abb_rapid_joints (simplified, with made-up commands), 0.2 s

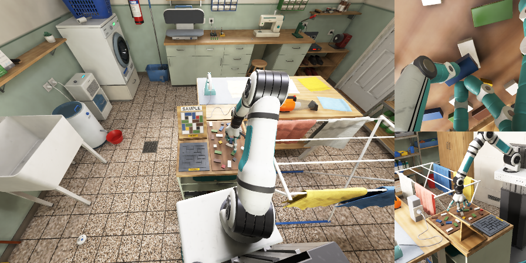R joints 23 43 105 -1 32 -87, 534 -204 67, 0 -1 -100, 42 91 -1, 11, tips 0 -14 145, 94 -30 143, 7 12 145, -7 12 145, -93 -30 144. Torso joints 804. Base. Camera 17 167 885, 61 -15 -78, -24 -97 0
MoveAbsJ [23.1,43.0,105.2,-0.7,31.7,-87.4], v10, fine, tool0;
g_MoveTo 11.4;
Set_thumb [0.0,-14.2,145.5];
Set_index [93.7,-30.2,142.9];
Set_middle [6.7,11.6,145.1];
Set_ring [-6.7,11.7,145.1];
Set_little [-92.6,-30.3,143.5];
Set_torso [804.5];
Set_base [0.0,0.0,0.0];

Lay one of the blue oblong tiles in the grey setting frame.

MoveAbsJ [16.2,41.7,107.9,0.3,30.5,-63.0], v400, fine, tool0;
g_MoveTo 0.0;
Set_thumb [0.0,-2.4,138.5];
Set_index [89.7,-29.2,144.9];
Set_middle [2.1,2.5,140.2];
Set_ring [-2.1,3.6,140.1];
Set_little [-90.0,-29.3,144.8];
Set_base [-0.2,0.0,0.0];
